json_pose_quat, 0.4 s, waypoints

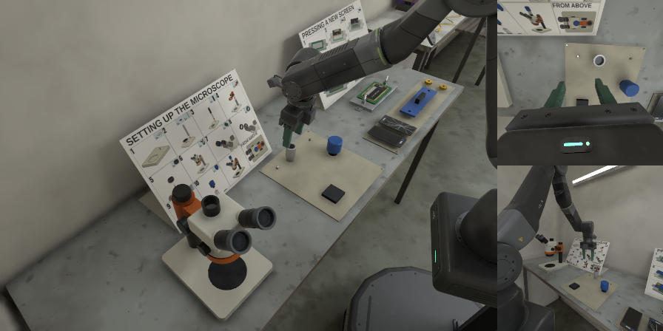R 580 -136 942, 9 -4 -100, -27 -96 1, 58. Base. Camera 443 575 1564, 25 -65 -72, -94 -33 -3
{"arm": {"position": [0.580, -0.136, 0.942], "rotation": [0.013, 0.990, -0.135, 0.047], "gripper": 0.058}, "base": [0.000, 0.000, 0.000]}

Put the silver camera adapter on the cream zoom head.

{"arm": {"position": [0.595, -0.201, 0.882], "rotation": [-0.001, 0.992, -0.123, 0.001]}}
